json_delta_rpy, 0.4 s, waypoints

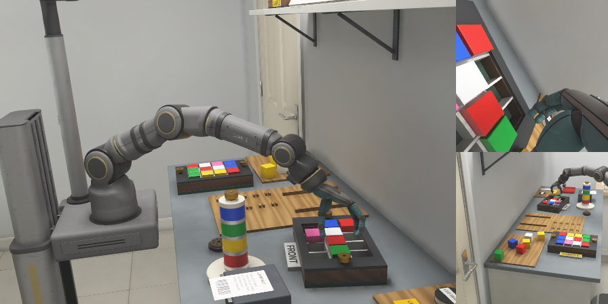R 588 -392 1007, -8 -34 -94, 98 -21 -1, 62, tips 12 2 104, 18 76 105, 3 76 105. Base. Camera 223 -1307 1493, 13 95 -28, 99 -16 -7

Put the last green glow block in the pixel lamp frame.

{"arm": {"position": {"x": 0.1, "y": -0.1, "z": -0.5}, "grip": 0.77, "thumb": {"thumb_x": 0.1, "thumb_y": -0.1, "thumb_z": 0.0}, "index": {"index_x": -0.1, "index_y": 0.2, "index_z": 0.0}, "middle": {"middle_x": 0.1, "middle_y": 0.2, "middle_z": 0.0}}, "base": {"forward": 0.0, "left": 44.2, "turn_left": 0.0}}
